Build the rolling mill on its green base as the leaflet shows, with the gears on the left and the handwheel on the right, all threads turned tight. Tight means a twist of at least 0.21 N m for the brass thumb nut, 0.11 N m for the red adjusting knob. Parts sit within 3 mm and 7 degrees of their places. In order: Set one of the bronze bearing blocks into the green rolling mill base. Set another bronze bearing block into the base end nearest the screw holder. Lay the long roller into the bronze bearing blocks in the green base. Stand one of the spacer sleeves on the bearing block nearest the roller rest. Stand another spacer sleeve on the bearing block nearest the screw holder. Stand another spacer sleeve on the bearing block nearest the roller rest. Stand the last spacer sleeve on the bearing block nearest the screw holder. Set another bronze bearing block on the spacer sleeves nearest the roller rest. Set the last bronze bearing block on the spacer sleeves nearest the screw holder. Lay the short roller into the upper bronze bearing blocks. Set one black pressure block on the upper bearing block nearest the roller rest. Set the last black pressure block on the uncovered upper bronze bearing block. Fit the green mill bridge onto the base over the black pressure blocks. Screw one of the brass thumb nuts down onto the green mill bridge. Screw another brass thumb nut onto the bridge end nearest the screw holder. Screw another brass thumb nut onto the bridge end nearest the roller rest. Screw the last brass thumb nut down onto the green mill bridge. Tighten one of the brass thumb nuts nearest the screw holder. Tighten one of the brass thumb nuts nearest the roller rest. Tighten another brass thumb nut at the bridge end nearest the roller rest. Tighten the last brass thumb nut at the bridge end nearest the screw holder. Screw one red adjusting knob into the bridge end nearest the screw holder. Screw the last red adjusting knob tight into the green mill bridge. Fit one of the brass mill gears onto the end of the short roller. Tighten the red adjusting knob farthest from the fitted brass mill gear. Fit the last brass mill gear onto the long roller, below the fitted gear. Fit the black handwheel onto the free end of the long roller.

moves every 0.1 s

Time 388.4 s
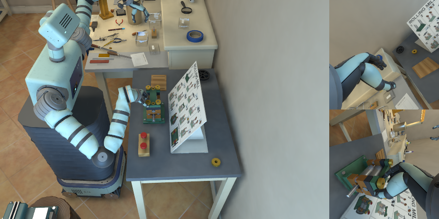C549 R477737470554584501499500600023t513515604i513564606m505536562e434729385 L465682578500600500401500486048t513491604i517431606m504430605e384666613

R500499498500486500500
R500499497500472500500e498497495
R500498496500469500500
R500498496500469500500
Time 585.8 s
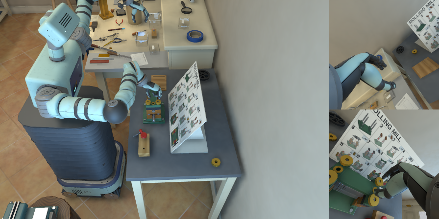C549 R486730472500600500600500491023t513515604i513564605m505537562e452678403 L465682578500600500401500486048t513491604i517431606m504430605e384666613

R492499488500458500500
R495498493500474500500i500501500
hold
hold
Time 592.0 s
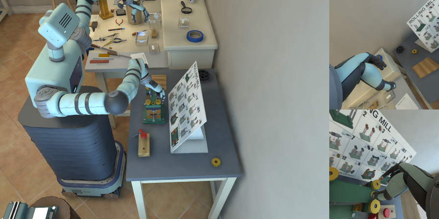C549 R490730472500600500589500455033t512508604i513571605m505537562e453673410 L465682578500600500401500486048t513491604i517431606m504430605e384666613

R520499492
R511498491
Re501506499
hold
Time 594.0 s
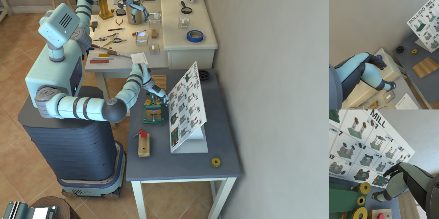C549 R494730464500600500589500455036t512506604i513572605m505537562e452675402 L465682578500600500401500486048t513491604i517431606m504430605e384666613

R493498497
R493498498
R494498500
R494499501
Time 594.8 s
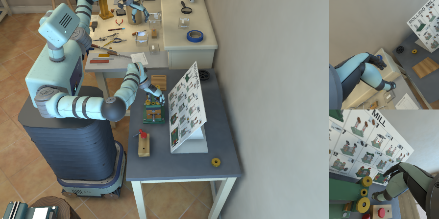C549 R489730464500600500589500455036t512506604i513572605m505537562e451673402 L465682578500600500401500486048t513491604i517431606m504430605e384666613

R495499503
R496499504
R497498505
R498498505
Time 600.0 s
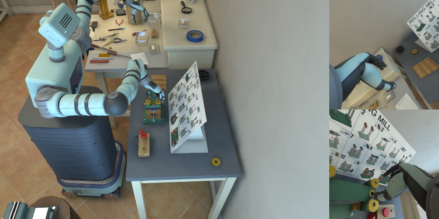C549 R489730471500600500589500455036t512506604i513572605m505537562e453673408 L465682578500600500401500486048t513491604i517431606m504430605e384666613

R503498502
R504498501
R504499501
R504499500
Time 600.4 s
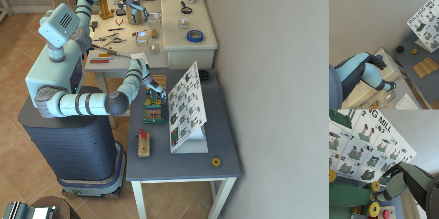C549 R492730471500600500589500455036t512506604i513572605m505537562e453673410 L465682578500600500401500486048t513491604i517431606m504430605e384666613

R504498499
R504498498
R505498498
R504498497
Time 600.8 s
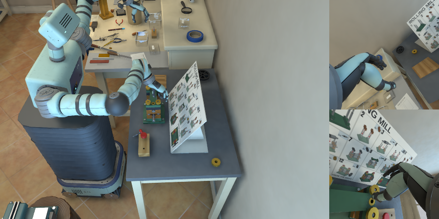C549 R494730471500600500589500455036t512506604i513572605m505537562e454674410 L465682578500600500401500486048t513491604i517431606m504430605e384666613

R503499496
R503499495
R502498496
hold
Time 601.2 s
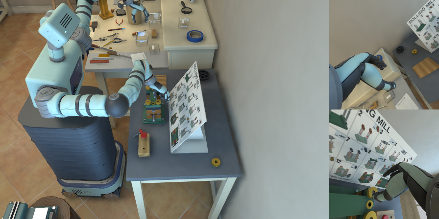C549 R496730470500600500589500455036t512506604i513572605m505537562e453675409 L465682578500600500401500486048t513491604i517431606m504430605e384666613

hold
R499499499t500502500i499499500
R503499502t500506500i499495500
R505499505i500495500
R496499510t500501500i500499500
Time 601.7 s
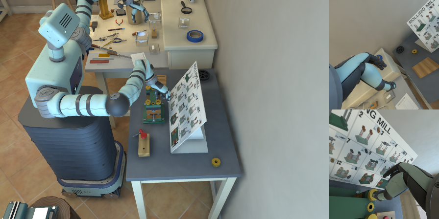C549 R497730471500600500589500455030t513510604i512569605m505537562e454675410 L465682578500600500401500486048t513491604i517431606m504430605e384666613

R484498513t501507500i501494500m500500499
R477498508t500501500i500498500m500499500e500496506
R476498501500497500500t501507499i501492499m500500499e499498497
R482499494500483500500t500498500i500501500m500500501e498511480
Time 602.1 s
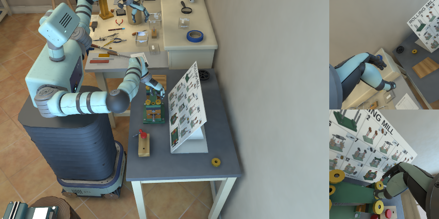C549 R489730475500600500590500457024t513514604i513564605m505536562e454673412 L465682578500600500401500486048t513491604i517431606m504430605e384666613

R488500490500469501500
R491499487500463501500
R491499488501461500500
R494499493501461500500
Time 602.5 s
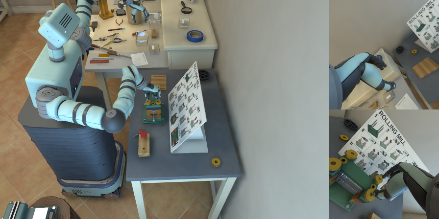C549 R485730471500600500600500501027t513512604i513566605m505537563e450684394 L465682577500600500401500486048t513491604i517431606m504430605e384666613

R497499497500464500500
R499499499500477499500
hold
hold
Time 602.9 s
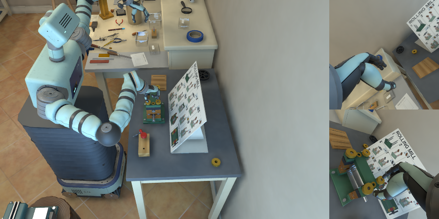C549 R484730470501600500590499543027t513512604i513566605m505537563e446690386 L465682578500600500401500486048t513491604i517431606m504430605e384666613

hold
Rt500503500i500497500
Rt500505500i500495500
Rt500505500i500495500
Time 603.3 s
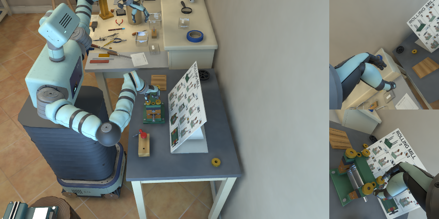C549 R484730470500600500591500542022t513515604i513563605m505537563e446690386 L465682578500600500401500486048t513491604i517431606m504430605e384666613

Rt500504500i500495500
Rt500504500i500495500
Rt500504500i500495500
Rt500504500i500495500
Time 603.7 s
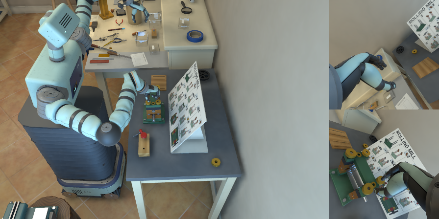C549 R484730470500600500591500542016t513519604i513558605m505537563e446690386 L465682578500600500401500486048t513491604i517431606m504430605e384666613

Rt500504500i500495500
Rt500504500i500494500
Rt499504500i500494500
Rt499504500i500494500
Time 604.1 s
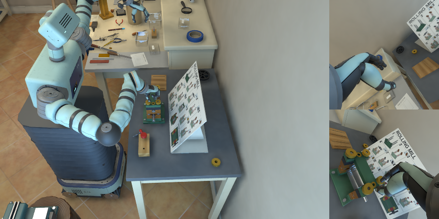C549 R484730470500600500591500542007t513524604i513550606m505537563e446690386 L465682578500600500401500486048t513491604i517431606m504430605e384666613

Rt500504500i501494500
Rt500504500i501494500
Rt500505500i501494499
Rt500505500
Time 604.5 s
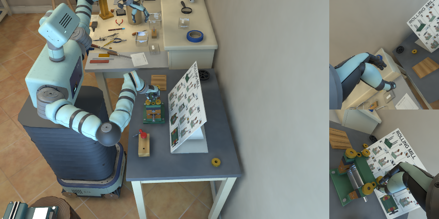C549 R484730470500600500591500542000t513528605i514544606m505537563e446690386 L465682578500600500401500486048t513491604i517431606m504430605e384666613

Rt500505500
Rt500505500
Rt500505500
Rt500503499i500499500m500500499
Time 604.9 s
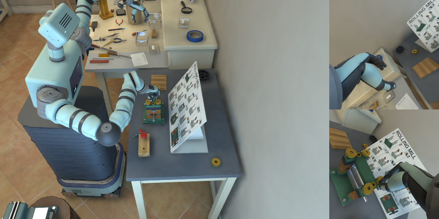C549 R484730470500600500591500542000t513533605i514543605m505537563e446690386 L465682578500600500401500486048t513491604i517431606m504430605e384666613

Rt501505498i501495499m500500498
Rm500500497
R499498499500501500500m500500497
R499498499500508500500t500504499m500500497
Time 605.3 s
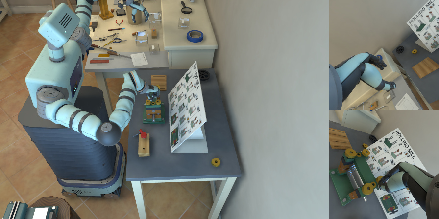C549 R484730470500600500592500540000t513534604i515542605m505537560e446690386 L465682578500600500401500486048t513491604i517431606m504430605e384666613

R498499499500515500500
R498499500500517500500
R499498500500518500500m500500499
R499498499500518500500
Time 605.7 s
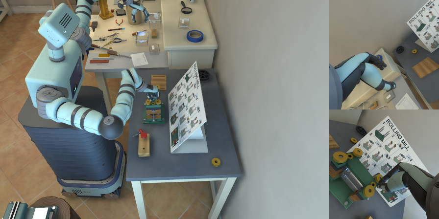C549 R484730470500600500599500514000t512533605i515542605m505537558e449686391 L465682578500600500401500486048t513491604i517431606m504430605e384666613

R499499499500518500500
R499498499500518500500
R499498499500518500500i500496499
R499499499500518500500
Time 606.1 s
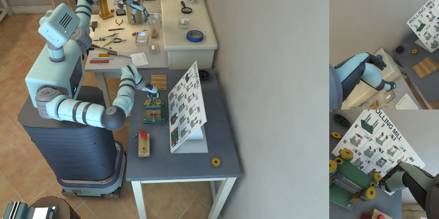C549 R484730470500600500599500486000t512533605i514542605m505537557e451680397 L465682578500600500401500486048t513491604i517431606m504430605e384666613

R499498499500516500500
R499498499500510500500
Ri501497499
hold
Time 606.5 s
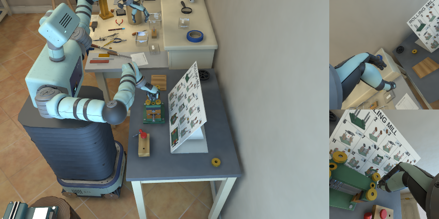C549 R484730470500600500597500474000t512533605i515542605m505537557e452677401 L465682578500600500401500486048t513491604i517431606m504430605e384666613

Ri501498499
Rt500504499i500499500
Rt500503499m500500501
Ri500500499m500500502
Rt501505498i501498499
Rt501501499i500502500
Rt500490500i498514502m500500502
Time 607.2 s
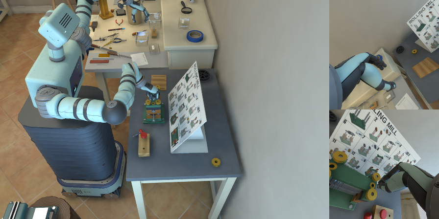C549 R484730470500600500597500475000t512532605i515541605m505537559e452677401 L465682578500600500401500486048t513491604i517431606m504430605e384666613

Rt500480500i498524502m500500503
Rt500480500i498526501
Ri499520499
Ri499509497
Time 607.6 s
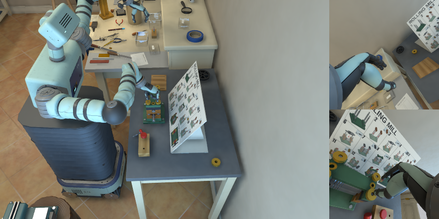C549 R484730470500600500597500475023t512515605i513563608m505537562e452677401 L465682578500600500401500486048t513491604i517431606m504430605e384666613

Rt500498500i500502498
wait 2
Rt501501500i500499500
hold
Rt500501500
Rt500499500i500501500
R507498505t500494500i500506500
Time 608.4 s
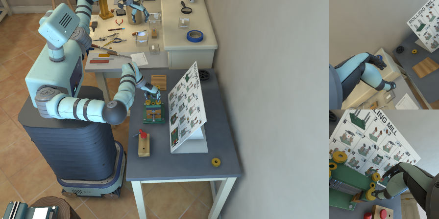C549 R484730470500600500597500475028t513512605i513567605m505537562e452677401 L465682578500600500401500486048t513491604i517431606m504430605e384666613

R519497513
R524498509499500500500
R523499499
R515499495
